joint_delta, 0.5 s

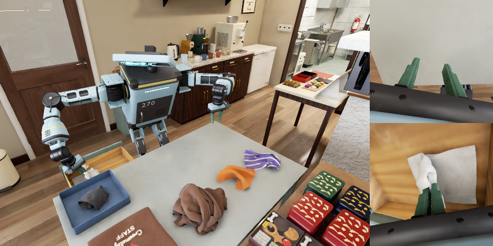R joints 107 102 -125 98 113 -56 -30, 218 -541 746, -6 39 -92, 16 -90 -40, 3. L joints 114 57 -82 116 93 -97 53, 448 270 989, 0 0 -100, -10 -99 0, 44. Torso joints 424. Base. Camera 1312 -496 1649, -73 45 -51, 52 85 0

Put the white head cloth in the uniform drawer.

R409369457288775479262497 L499500499500499501500500 T501 B500500500
